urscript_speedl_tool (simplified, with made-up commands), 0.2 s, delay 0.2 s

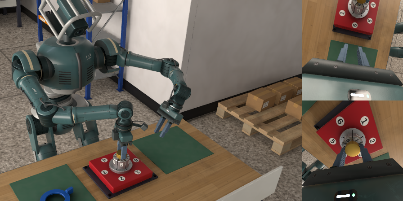R -30 962 1266, -1 100 0, 34 0 -94, 43. L 129 926 1388, -39 87 -30, -60 0 80, 29. Base. Camera 1071, 5 48 87, 100 -10 0

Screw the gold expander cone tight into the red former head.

right: speedl(in_tool([0.000, 0.002, 0.000, -0.02, 0.01, -2.08]), a=5)
right: rq_move(126)
left: speedl(in_tool([0.000, 0.000, 0.000, 0.00, 0.00, 0.00]), a=5)
left: rq_move(187)
set_base([0.000, 0.000, 0.00])
